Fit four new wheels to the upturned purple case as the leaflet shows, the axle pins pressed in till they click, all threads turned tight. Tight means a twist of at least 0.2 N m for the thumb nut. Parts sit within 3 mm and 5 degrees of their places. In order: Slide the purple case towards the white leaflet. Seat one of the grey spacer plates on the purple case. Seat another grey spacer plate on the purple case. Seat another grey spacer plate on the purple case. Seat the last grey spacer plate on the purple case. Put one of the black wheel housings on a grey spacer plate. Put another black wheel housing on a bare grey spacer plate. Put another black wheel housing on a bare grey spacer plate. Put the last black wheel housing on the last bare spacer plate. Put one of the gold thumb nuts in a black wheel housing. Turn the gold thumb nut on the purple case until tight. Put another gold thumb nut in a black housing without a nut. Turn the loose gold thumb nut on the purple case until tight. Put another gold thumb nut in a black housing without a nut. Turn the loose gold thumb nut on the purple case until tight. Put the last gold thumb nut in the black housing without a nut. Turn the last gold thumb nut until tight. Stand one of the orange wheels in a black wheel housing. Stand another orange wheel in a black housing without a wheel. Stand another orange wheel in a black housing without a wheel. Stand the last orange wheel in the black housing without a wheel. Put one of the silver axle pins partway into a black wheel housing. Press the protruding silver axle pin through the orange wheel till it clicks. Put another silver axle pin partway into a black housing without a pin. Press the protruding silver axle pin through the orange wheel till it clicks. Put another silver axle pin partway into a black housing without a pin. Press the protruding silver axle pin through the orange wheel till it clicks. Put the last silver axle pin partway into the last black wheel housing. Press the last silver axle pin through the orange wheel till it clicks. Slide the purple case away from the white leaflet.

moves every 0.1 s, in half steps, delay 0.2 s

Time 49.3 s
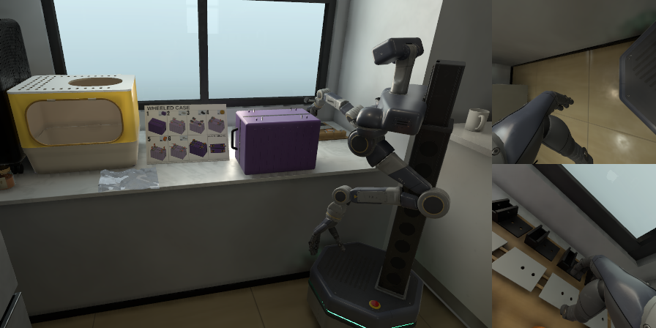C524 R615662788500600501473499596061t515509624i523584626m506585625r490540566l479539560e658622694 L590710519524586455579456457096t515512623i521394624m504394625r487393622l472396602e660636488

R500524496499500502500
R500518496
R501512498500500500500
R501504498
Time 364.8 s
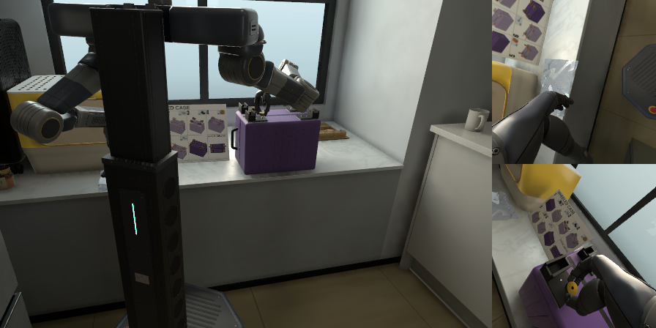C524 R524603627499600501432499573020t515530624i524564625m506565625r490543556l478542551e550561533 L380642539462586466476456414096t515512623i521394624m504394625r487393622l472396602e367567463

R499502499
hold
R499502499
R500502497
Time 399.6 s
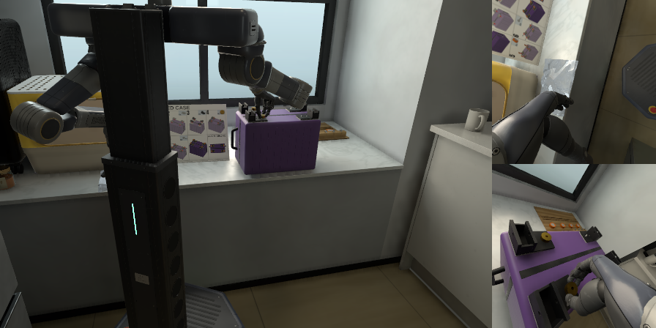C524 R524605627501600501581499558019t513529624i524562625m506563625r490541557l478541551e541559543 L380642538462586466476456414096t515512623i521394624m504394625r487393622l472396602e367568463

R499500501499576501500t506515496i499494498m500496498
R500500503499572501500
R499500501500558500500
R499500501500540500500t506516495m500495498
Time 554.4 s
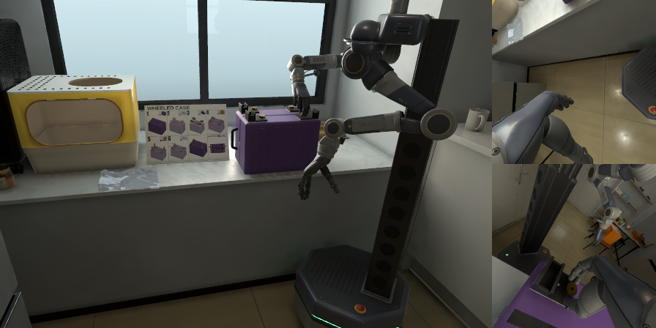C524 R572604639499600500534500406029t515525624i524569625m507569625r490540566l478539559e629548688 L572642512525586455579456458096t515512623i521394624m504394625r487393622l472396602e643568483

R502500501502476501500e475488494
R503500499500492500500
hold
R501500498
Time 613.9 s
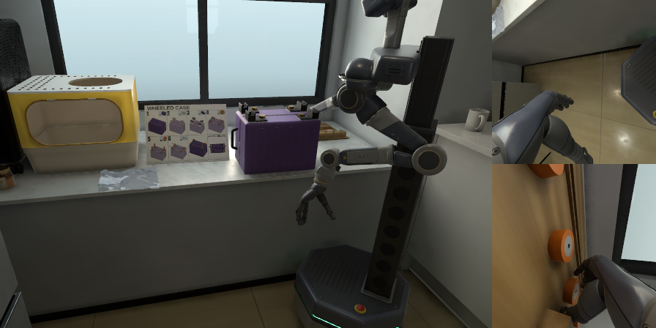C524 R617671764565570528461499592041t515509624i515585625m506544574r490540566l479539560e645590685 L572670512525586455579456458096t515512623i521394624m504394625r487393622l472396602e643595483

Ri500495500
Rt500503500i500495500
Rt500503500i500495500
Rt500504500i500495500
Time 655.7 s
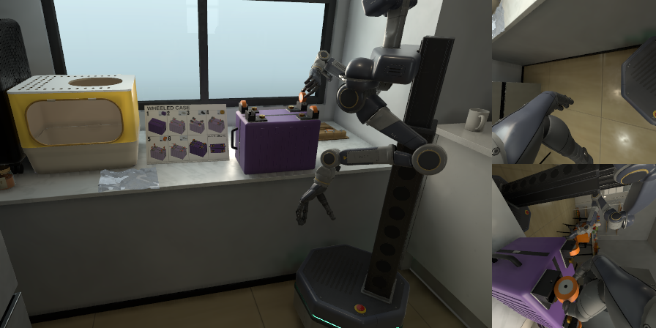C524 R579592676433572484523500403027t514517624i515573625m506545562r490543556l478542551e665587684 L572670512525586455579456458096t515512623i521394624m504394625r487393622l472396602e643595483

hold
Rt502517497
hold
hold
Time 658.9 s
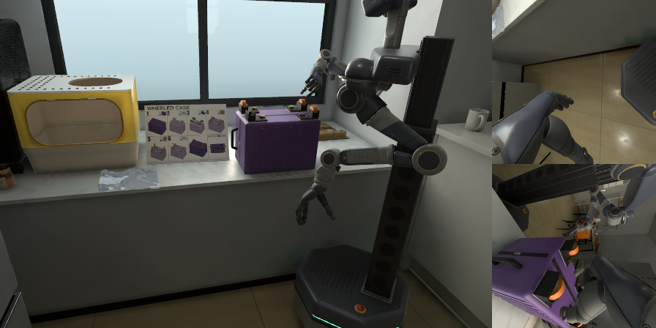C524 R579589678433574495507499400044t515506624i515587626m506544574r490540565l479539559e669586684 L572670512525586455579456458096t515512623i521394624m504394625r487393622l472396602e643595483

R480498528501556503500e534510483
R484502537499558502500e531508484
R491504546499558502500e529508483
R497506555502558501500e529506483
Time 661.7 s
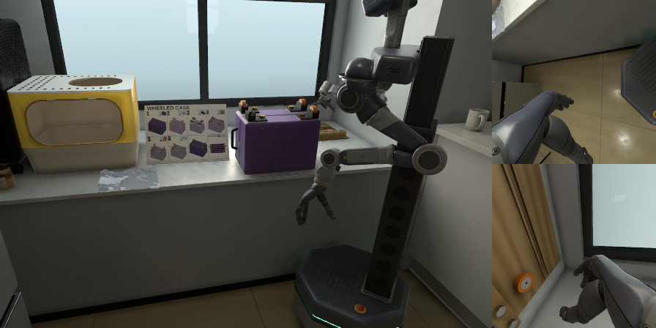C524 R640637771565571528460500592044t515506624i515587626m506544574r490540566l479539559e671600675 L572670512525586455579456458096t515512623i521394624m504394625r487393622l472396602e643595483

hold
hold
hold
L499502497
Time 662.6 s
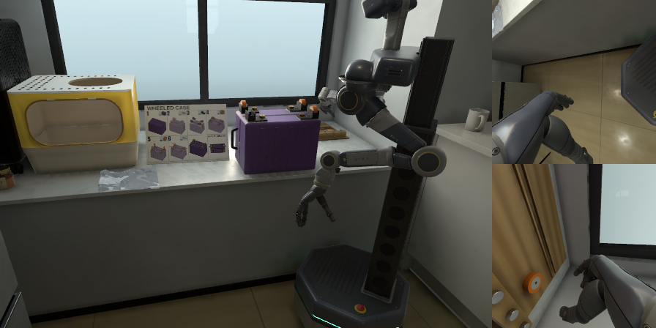C524 R641645770565571527461500592044t515506624i515587626m506544574r490540566l479539559e670606675 L572674512525586455579456458096t515512623i521394624m504394625r487393622l472396602e643600483

R501538498e500540500 L499538497e500540500
R499522497e502530501 L501524498e501530498
hold
hold
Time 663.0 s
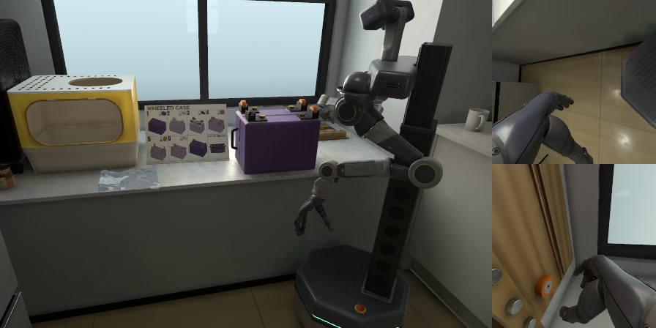C524 R641654771565571527461500592044t515506624i515587626m506544574r490540566l479539559e670615675 L572683512525586455579456458096t515512623i521394624m504394625r487393622l472396602e643609483

hold
hold
hold
R501508498
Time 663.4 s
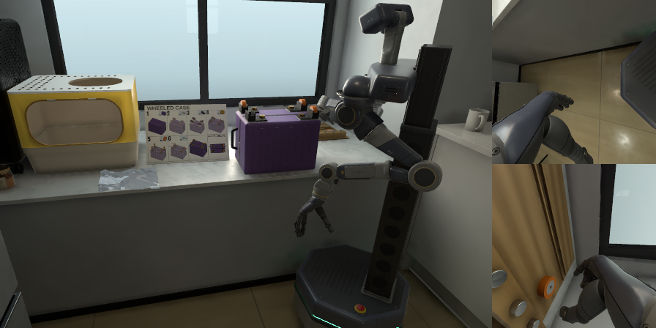C524 R640654771565571527461500592044t515506624i515587626m506544574r490540566l479539559e670615675 L572683512525586455579456458096t515512623i521394624m504394625r487393622l472396602e643609483

R504520498
R506530499
R504538500
R504542500502500501500
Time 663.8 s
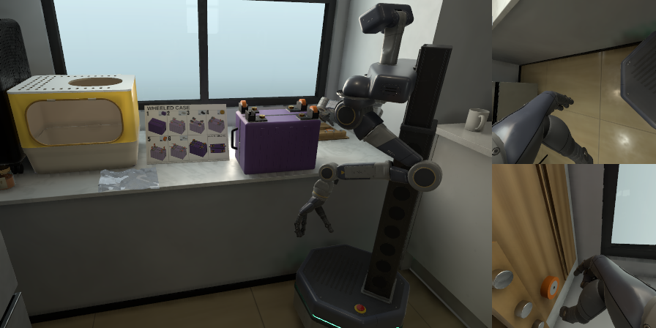C524 R641658771565571527461500592044t515506624i515587626m506544574r490540566l479539559e670616674 L572683512525586455579456458096t515512623i521394624m504394625r487393622l472396602e643609483

R504540500
R507534500
R507528500
R507520500
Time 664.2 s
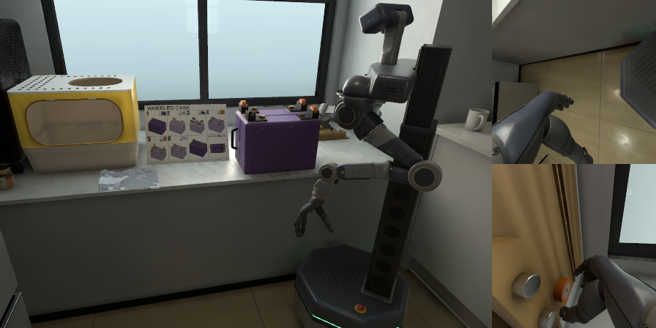C524 R642667771565571527461500592044t515506624i515587626m506544574r490540566l479539559e668619673 L572683512525586455579456458096t515512623i521394624m504394625r487393622l472396602e643609483

R504514500
R503508499
hold
hold
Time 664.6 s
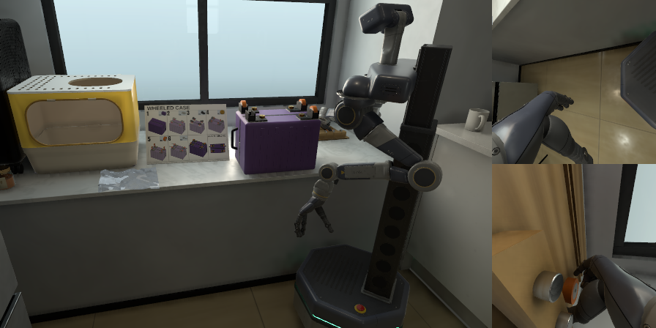C524 R643671772565571528461500592044t515506624i515587626m506544574r490540566l479539559e667619672 L572683512525586455579456458096t515512623i521394624m504394625r487393622l472396602e643609483

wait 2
Rt500505500i500496500
R500496500
Ri500496500
Rt500504500i500496500
Ri500495500
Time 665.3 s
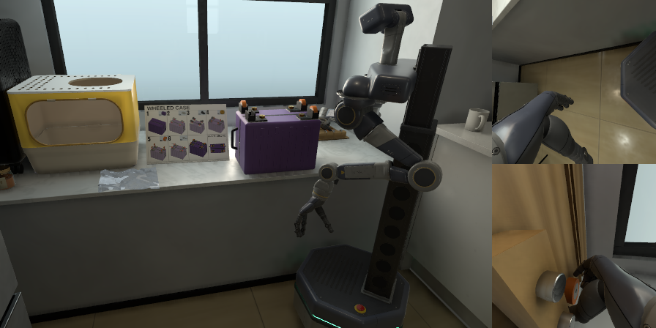C524 R643671772565571528461500592038t515510624i515583626m506544574r490540566l479539559e667619672 L572683512525586455579456458096t515512623i521394624m504394625r487393622l472396602e643609483

Rt500503500i500495500
Rt500503500i500495500
Rt500504500i500494500
Rt501504500i500494500
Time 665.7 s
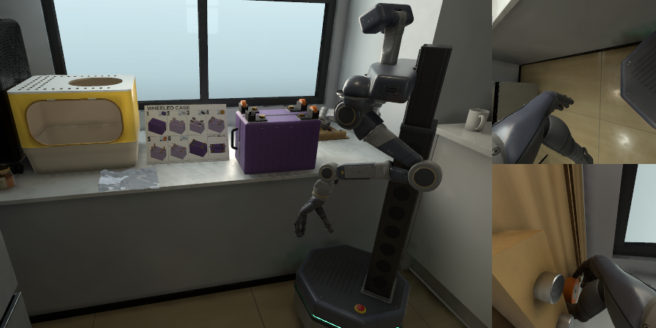C524 R643671772565571528461500592032t514514624i515578626m506544574r490540566l479539559e667619672 L572683512525586455579456458096t515512623i521394624m504394625r487393622l472396602e643609483

Rt501503500i501496499
Rt501510499i501490498m500500498r500500498l500501498
Rt501516498i502485497m500500497r500500497l501500497
Rt501518497i501484497m500500497r500500497l501500497
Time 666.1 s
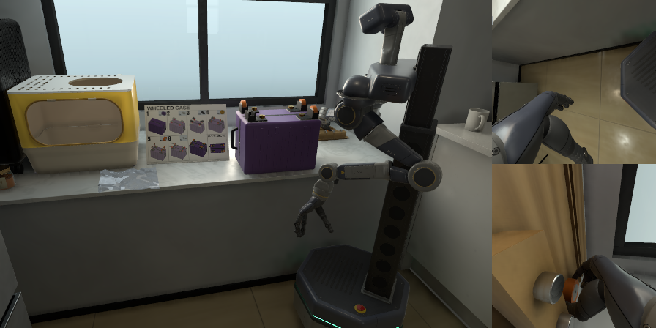C524 R643671772565571528461500592029t515515624i515575625m506544573r490540566l479539559e667619672 L572683512525586455579456458096t515512623i521394624m504394625r487393622l472396602e643609483

Rt501519497i502483497m500500497r500500497l501500497
R501494498m500500497r500500497
R501488498i502482496m500500497r500500497l500500498
R501480498m500500497r500500497l500500498
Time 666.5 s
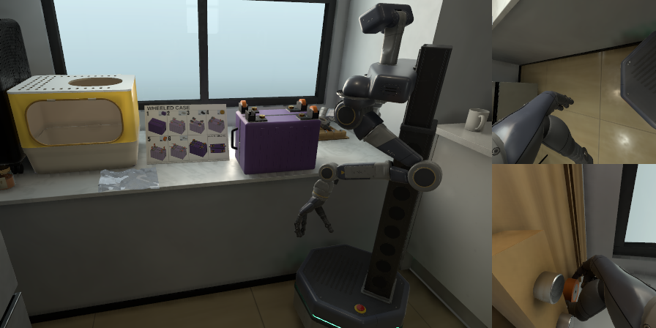C524 R643671772565571528461500592028t515517624i516574626m506544569r490540562l479539555e667619672 L572683512525586455579456458096t515512623i521394624m504394625r487393622l472396602e643609483

R499474497e509488505
R499470497m500500497r500501497l500501498e509488505
R501470498
R500478500m500500497
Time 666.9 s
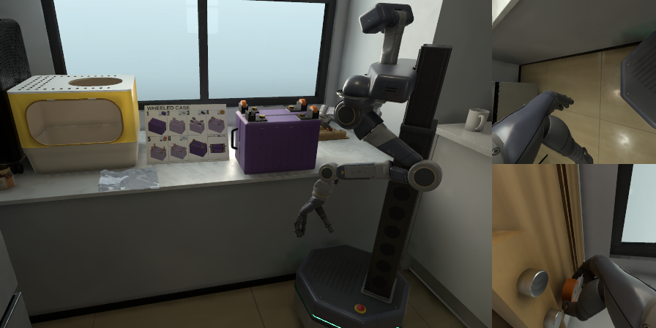C524 R643666772565571528461500592028t515517624i515574625m506544566r490540559l479540553e669618673 L572683512525586455579456458096t515512623i521394624m504394625r487393622l472396602e643609483

R500488500m500501498r499501499l500501499
hold
hold
R499494497r500501499l500501499 L499498497
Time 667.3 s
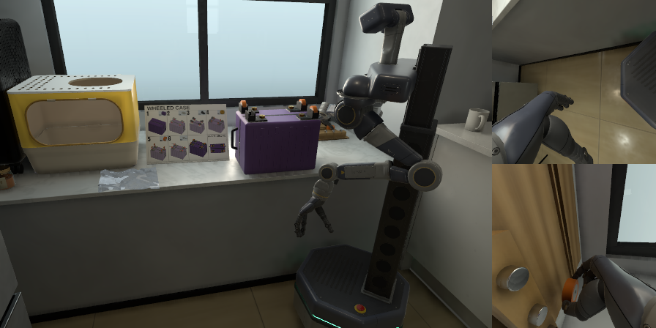C524 R643663772565571528461500592028t515517624i515574625m506545563r490542557l478541551e669617673 L572683512525586455579456458096t515512623i521394624m504394625r487393622l472396602e643609483

R499486497e500488500 L499488497e500490500
R501474498e500474500 L501476498e500476500
R501462498e500462500 L501466498e500464500
R501452498e500458500 L501456498e500458500
R499444497e502456501 L499446497e501454498
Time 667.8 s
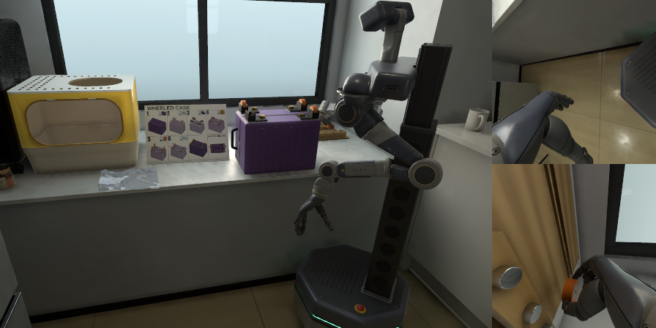C524 R643660772565571528461500592028t515517624i515574625m506545563r490542556l478542551e669612673 L572680512525586455579456458096t515512623i521394624m504394625r487393622l472396602e643604483

R499448497e502456501 L499452497e501456498
R501452498e502458501 L501456498e500458500
R501458498e500460500 L501460498e500460500
R501458498e500460500 L501460498e500460500
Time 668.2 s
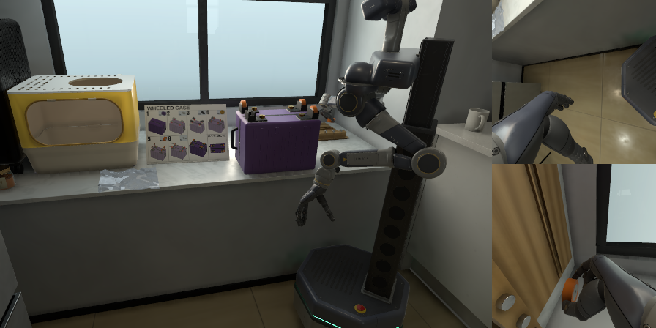C524 R643649772565571528461500592028t515517624i515574625m506545563r490542556l478542551e670603673 L572669512525586455579456458096t515512623i521394624m504394625r487393622l472396602e643594482

R499458497e500460500 L501460498e500460500
R499460497e500460500 L501462498e500462500
R501460498e500462500 L499464497e500462500
R501458498e500460500 L499462497e500462500
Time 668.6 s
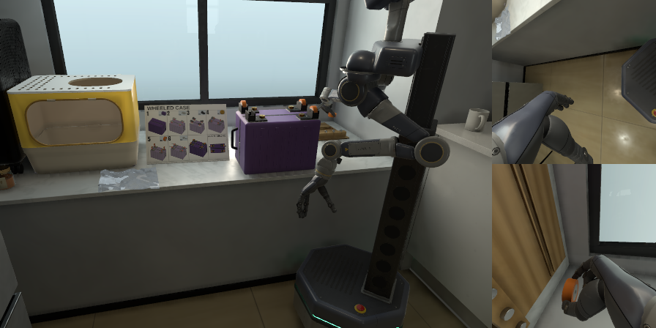C524 R643640772565571528461500592028t515517624i515574625m506545563r490542556l478542551e670594673 L572660512525586455579456458096t515512623i521394624m504394625r487393622l472396602e643586482

R499458497e498460499 L499462497e500462500
R499458497e498460499 L501462498e500460500
R499456497e500458500 L501460498e500460500
R501458498e500460500 L501460498e500460500
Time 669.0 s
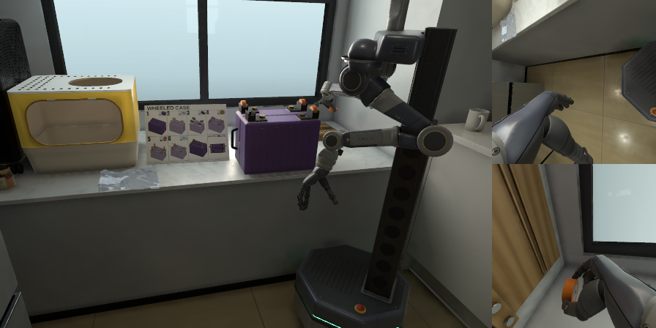C524 R643631772565571528461500592028t515517624i515574625m506545563r490542556l478542551e670585673 L572651512525586455579456458096t515512623i521394624m504394625r487393622l472396602e643577482

R502462497e498462499 L499464497e500462500
R500472496e497464498 L499474497e499464502
R499484497e497476501 L501488498e499480502
L501498498
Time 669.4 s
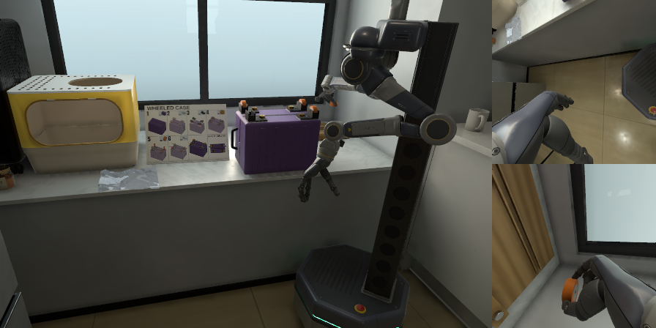C524 R643623772565571528461500592028t515517624i515574625m506545563r490542556l478542551e669577673 L572643512525586455579456458096t515512623i521394624m504394625r487393622l472396602e643569482

hold
hold
hold
R501494498
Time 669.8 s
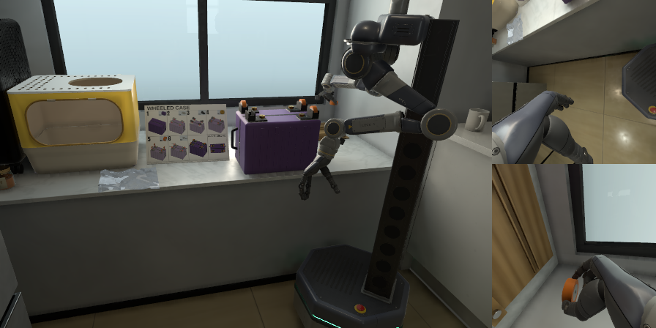C524 R643622772565571528461500592028t515517624i515574625m506545563r490542556l478542551e669576673 L572643512525586455579456458096t515512623i521394624m504394625r487393622l472396602e643568483

R497482493
R491464488498502503500
R477440472498502508500
R465424455495502511500
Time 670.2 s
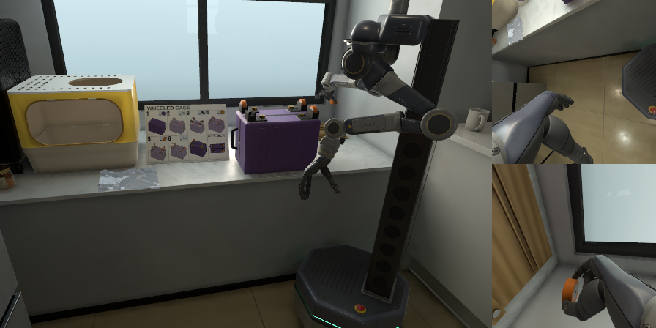C524 R642619771564572527462500592028t515517624i515574625m506545563r490542556l478542551e670576673 L572642512525586455579456458096t515512623i521394624m504394625r487393622l472396602e643568483

R449424438492502516500
R437432426492502521500e502498501
R432444420491502523500e494500501
R429452417491504523500e485504502
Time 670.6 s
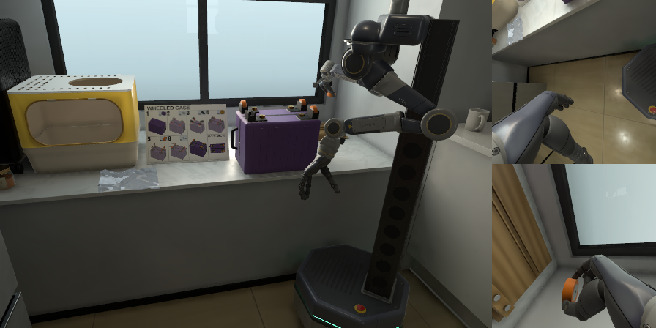C524 R631604759555580523463499593028t515517624i515574625m506545563r490542556l478542551e672575673 L572642512525586455579456458096t515512623i521394624m504394625r487393622l472396602e643568483

R425458412490504524500e477508502
R424464411490504524500e472510504
R424468411488504523500e465510504
R424472411487502525500e461512502
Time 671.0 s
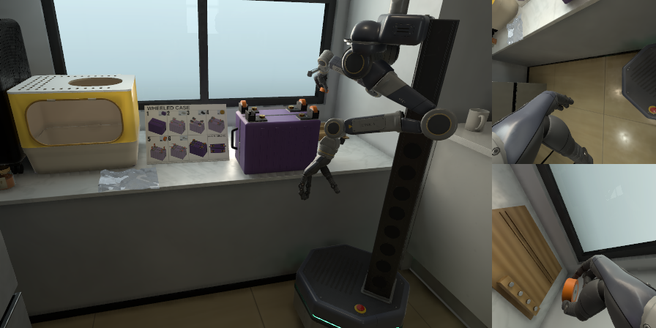C524 R613595738539591516465499594028t515517624i515574625m506545563r490542556l478542551e668577673 L572643512525586455579456458096t515512623i521394624m504394625r487393622l472396602e643568483

R422474410489502526500e460512501
R421478407490504527500e457512502
R421480407489504526500e453512499
R423482411490502524500e450512497
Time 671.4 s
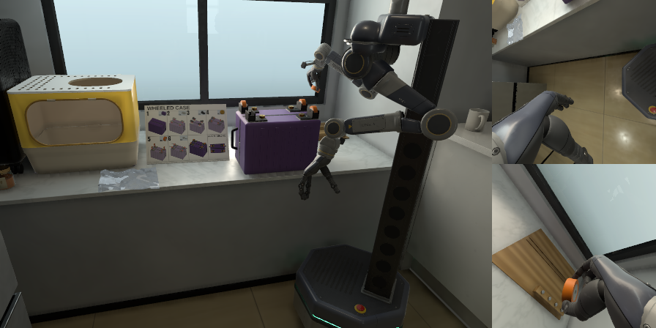C524 R598590721523597509467499594028t515517624i515574625m506545563r490542556l478542551e660580673 L572643512525586455579456458096t515512623i521394624m504394625r487393622l472396602e643568483

R425482412491502525500e449512495
R423486411491504525500e449512492
R425486412491504525500e445510490
R426488410491502525500e447512486
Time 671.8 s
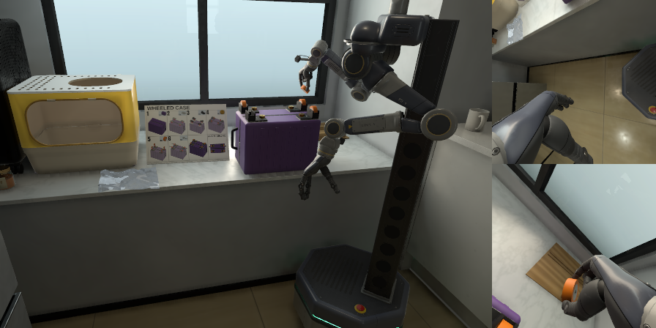C524 R580587701504600502469499595028t515517624i515574625m506545563r490542556l478542551e649583672 L572642512525586455579456458096t515512623i521394624m504394625r487393622l472396602e643568483

R425488412490502527500e447510484
R425490412490502527500e446508481
R426492410491502525500e447510479
R426492410491502525500e446508476
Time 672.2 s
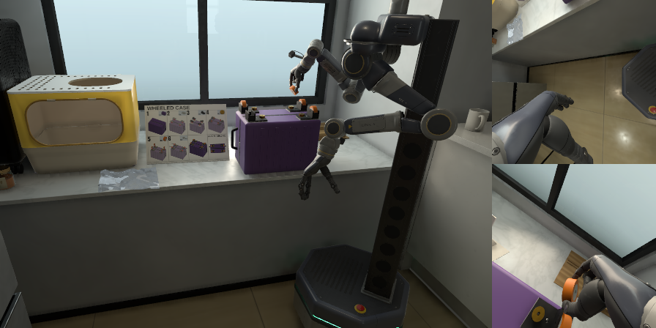C524 R562585682485599496471500596028t515517624i515574625m506545563r490542556l478542551e637585668 L572642512525586455579456458096t515512623i521394624m504394625r487393622l472396602e643568483

R425492409490504527500e447506475
R423494408492504528500e448506470
R423496408493502526500e451506470
R425498409493502526500e452504468
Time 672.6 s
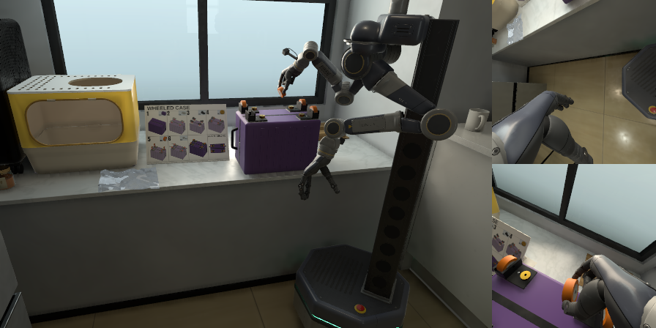C524 R545583662465593491474500596028t515517624i515574625m506545563r490542556l478542551e625586663 L572643512525586455579456458096t515512623i521394624m504394625r487393622l472396602e643568483

R426498410493502526500e454502467
R427498413492502528500e458502465
R427500413492502528500e458500465
R430504415493502526500e459498463
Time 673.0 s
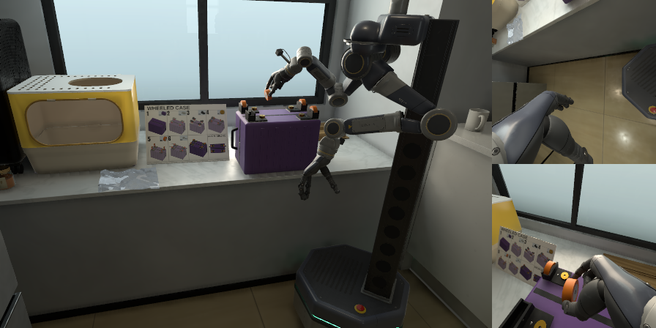C524 R525583640446583486476500597028t515517624i515574625m506545563r490542556l478542551e615587655 L572643512525586455579456458096t515512623i521394624m504394625r487393622l472396602e643568483

R439508427495502523500e467498466
R455516444496502518500e480502471
R475522468
R491524488500500504500
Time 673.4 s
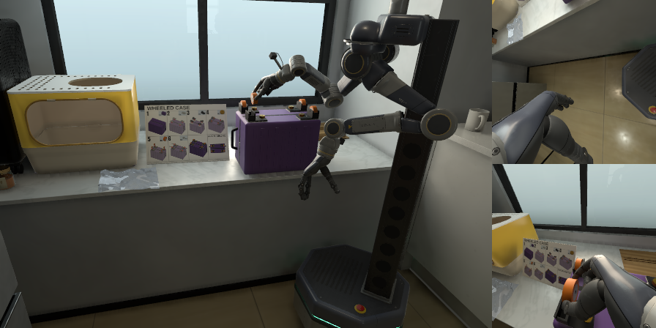C524 R513585626434574484477500597028t515517624i515574625m506545563r490542556l478542551e607586648 L572643512525586456579456458096t515512623i521394624m504394625r487393622l472396602e643568483

R501518498
R503510502499500502500
R503504502
hold
